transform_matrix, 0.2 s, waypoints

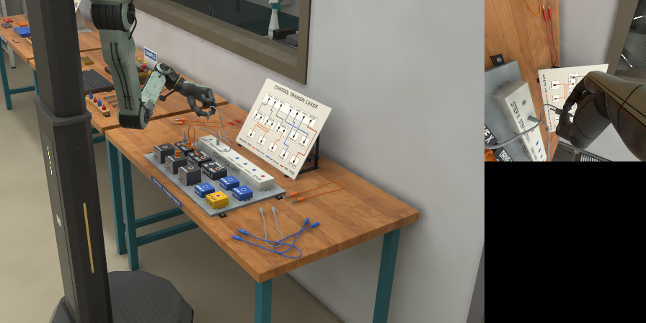R 518 180 161, 8 -80 -59, 99 13 -4, 0, tips 23 42 129, 25 66 131, 8 55 75, -14 52 67. Base. Camera -572 -1848 1078, 47 76 -44, 85 -52 1
matrix: -0.107 0.991 0.083 0.518 0.584 0.130 -0.801 0.180 -0.804 -0.037 -0.593 0.161; gripper: 0.000; thumb: 0.023 0.042 0.129; index: 0.025 0.066 0.131; middle: 0.008 0.055 0.075; ring: -0.014 0.052 0.067
base: 0.000 0.000 0.000

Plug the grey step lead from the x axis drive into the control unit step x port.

matrix: -0.043 0.996 0.076 0.521 0.503 0.087 -0.860 0.171 -0.863 0.002 -0.505 0.133; thumb: 0.024 0.051 0.125; index: 0.026 0.057 0.126; middle: 0.008 0.054 0.076; ring: -0.013 0.052 0.067
